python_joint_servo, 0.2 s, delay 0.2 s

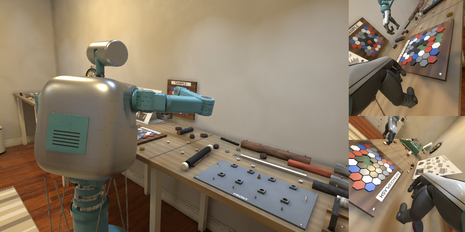R joints 93 62 -74 106 97 -59 -16, 543 -220 114, 2 4 -100, 54 84 4, 23, tips 16 21 106, 16 73 108, 6 43 74. L joints 74 58 -61 122 83 -61 -8, 470 153 65, 2 -4 -100, -40 91 -4, 23, tips 16 -20 107, 16 -73 108, 7 -43 74. Torso joints 178. Base. Camera -766 -557 446, 95 20 -22, 22 -98 5
right.servo_j([1.630, 1.079, -1.287, 1.855, 1.694, -1.037, -0.281])
right.gripper.move(0.023)
right.move_thumb(0.016, 0.021, 0.106)
right.move_index(0.016, 0.073, 0.108)
right.move_middle(0.006, 0.043, 0.074)
left.servo_j([1.287, 1.011, -1.064, 2.132, 1.444, -1.067, -0.142])
left.gripper.move(0.023)
left.move_thumb(0.016, -0.020, 0.107)
left.move_index(0.016, -0.073, 0.108)
left.move_middle(0.007, -0.043, 0.074)
torso.move(0.178)
base.move(0.000, 0.000, 0.000)

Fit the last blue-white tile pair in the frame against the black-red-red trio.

right.servo_j([1.630, 1.077, -1.287, 1.854, 1.693, -1.038, -0.281])
right.move_middle(0.006, 0.043, 0.075)
left.servo_j([1.165, 1.259, -1.003, 2.328, 0.947, -1.112, 0.726])
left.gripper.move(0.024)
left.move_thumb(0.017, -0.021, 0.107)
